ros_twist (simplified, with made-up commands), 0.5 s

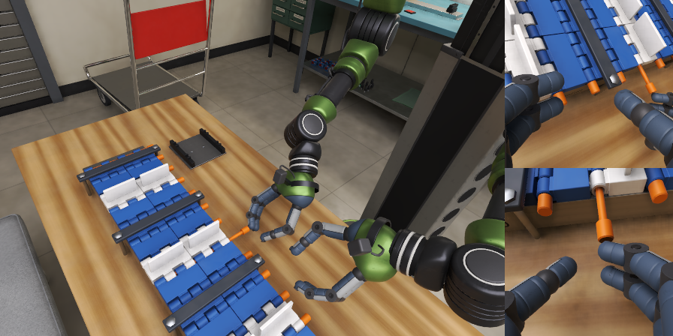R 534 74 42, 74 20 -64, 26 -97 0, 18, tips 0 -18 145, 12 16 145, -12 17 147. L 533 221 127, 69 -38 -62, -23 -92 31, 40, tips 0 29 146, 12 -28 146, -12 -28 147. Base. Camera 742 414 581, -34 -65 -68, -91 40 7

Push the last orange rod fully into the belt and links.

right_twist: {linear: {x: 0.048, y: 0.013, z: 0.000}, angular: {x: 0.00, y: 0.00, z: 0.00}}
right_gripper: {position: 0.021}
right_thumb: {thumb_x: 0.000, thumb_y: 0.000, thumb_z: 0.000}
right_index: {index_x: 0.000, index_y: 0.002, index_z: 0.001}
right_middle: {middle_x: 0.000, middle_y: 0.000, middle_z: 0.000}
left_twist: {linear: {x: 0.000, y: 0.000, z: 0.000}, angular: {x: 0.00, y: 0.00, z: 0.00}}
left_gripper: {position: 0.040}
left_thumb: {thumb_x: 0.000, thumb_y: 0.000, thumb_z: 0.000}
left_index: {index_x: 0.000, index_y: 0.000, index_z: 0.000}
left_middle: {middle_x: 0.000, middle_y: 0.000, middle_z: 0.000}
cmd_vel: {linear: {x: 0.000, y: 0.000}, angular: {z: 0.000}}
